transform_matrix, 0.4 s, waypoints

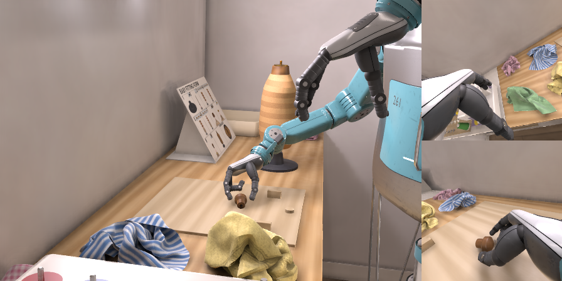R 424 -301 815, 9 71 -70, 99 -13 -1, 29, tips 15 16 124, 15 77 125, 6 43 74. L 409 319 1169, 0 0 -100, -100 0 0, 96, tips 15 12 123, 21 -106 124, 4 -106 125. Base. Camera 685 982 1289, -13 -96 -24, -99 13 2
right matrix: 0.097 0.991 0.093 0.424 0.688 -0.134 0.713 -0.301 0.719 -0.006 -0.695 0.815; gripper: 0.029; thumb: 0.015 0.016 0.124; index: 0.015 0.077 0.125; middle: 0.006 0.043 0.074
left matrix: 0.000 -1.000 -0.001 0.409 -1.000 0.000 0.001 0.319 -0.001 0.001 -1.000 1.169; gripper: 0.096; thumb: 0.015 0.012 0.123; index: 0.021 -0.106 0.124; middle: 0.004 -0.106 0.125
base: 0.000 0.000 0.000

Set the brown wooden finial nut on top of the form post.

right matrix: 0.097 0.991 0.092 0.424 0.689 -0.133 0.713 -0.301 0.719 -0.006 -0.695 0.812
